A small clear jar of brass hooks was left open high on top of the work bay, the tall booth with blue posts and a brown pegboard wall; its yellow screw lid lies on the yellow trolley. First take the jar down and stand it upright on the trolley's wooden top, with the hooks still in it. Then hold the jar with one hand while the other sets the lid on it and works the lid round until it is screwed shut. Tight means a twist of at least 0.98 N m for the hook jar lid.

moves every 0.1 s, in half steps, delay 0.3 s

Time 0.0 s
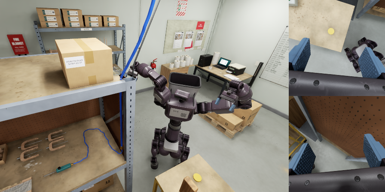C532 R473663572463562430407476528094e543642536 L651650461462585464442508581094e726667508

hold
R501496502 L501494502
R502486507498500499500e495492503 L502482507e497494495
R501472511e492482506 L501468511498500501500e497484495
R501462511498500501500e498472508 L501456511e496472501
R500454506e502468507 L502450509498500499500e491462504
R500446500e504468507 L500446500e485458502
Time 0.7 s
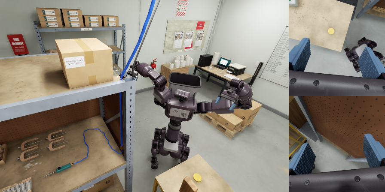C532 R473661573463561430407476529094e543641536 L652647461462585464442508581094e726667507

R499450496e505470505 L497454495e487460501
R499456496e505468505 L497458495e489462503
R501460498e507468504 L501460498e494462507
R501460498e505468503 L501460498e495462505
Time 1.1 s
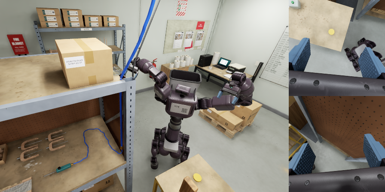C532 R473650575462560430407476529094e543634539 L652636463462585463442509581094e724659508

R499460496e503468503 L499462496e493462502
R497464495e502468501 L498466493502500501500e496464501
R499460496502500499500e502468501 L497464495e494464498
R501458496e502466499 L499462496e492464498
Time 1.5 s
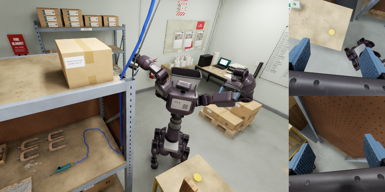C532 R473641574462560430407476529094e544628540 L652627463462585463442509581094e722650509

R501460496e501466498 L501462496e495464497
R499464496e497466497 L499464496e495466495
R497462495e497466495 L497464495e494466492
R497462497e495466495 L499464496502500499500e494466492
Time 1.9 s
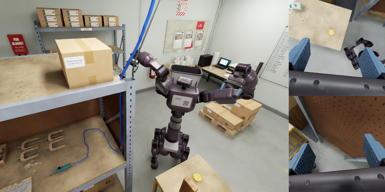C532 R473632573463561430407476529094e545620540 L651619462461585464442508581094e721643509

R499464498e494468492 L501464498e496468491
R501472498e492468492 L501472498e501474490
R500482500e492480492 L501484498e501488488
Re493496496 Le498500491
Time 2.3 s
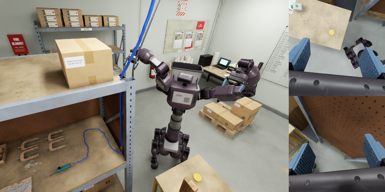C532 R472624572463561430407476529094e544613539 L651611461462585465442508581094e720635507

hold
hold
L499496502
hold
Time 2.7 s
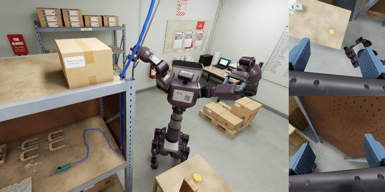C532 R472621572463561430407476529094e542609537 L651608460462586465442508581094e720632505

R500500500502500501500
R498500499
R493498502503502503500
R487498509505504505500e498498501
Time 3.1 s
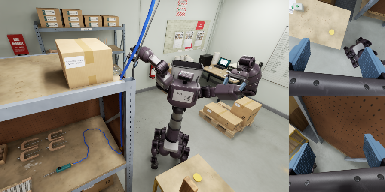C532 R473621572463561430407476529094e542609537 L651608461462585465442508581094e719632505

R482498514508504508500e495496503
R475498516512506511500e493498504
R470496521515508512500e491500504
R465496524517508515500e489500503
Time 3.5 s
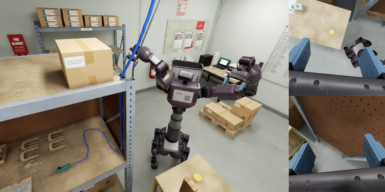C532 R471621574460562433408473529094e542609537 L651608461462586465442508581094e719632505

R459492531520510518500e488498505
R456490536524512519500e486500505
R454488542528512520500e486500505
R451484545529514522500e484500506
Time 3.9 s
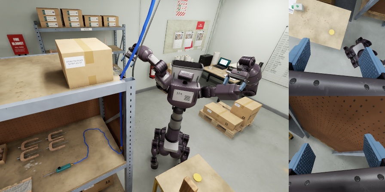C532 R464620578450565443413460530094e540609538 L651608460462585465442508581094e719632505

R448478550531514525500e482500506
R445474554535516526500e481500508
R446468558539516527500e481500508
R447462563542518528500e480502507
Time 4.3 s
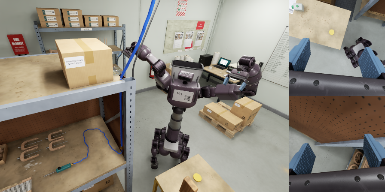C532 R453617588436566462424442528094e537609540 L651608460462585465442508581094e719632505

R448454565545518526500e477502509
R449448567547520527500e475502510
R451442568549520527500e477502510
R458436568551520526500e477502510
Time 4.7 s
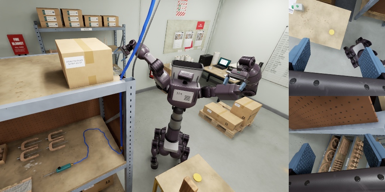C532 R442610601421560489439422515094e532608542 L651608461462585465442508581094e719632505

R462430567553522526500e475502510
R467422564555524527500e475504510
R472416559556524525500e474504512
R480412555556526523500e474504514
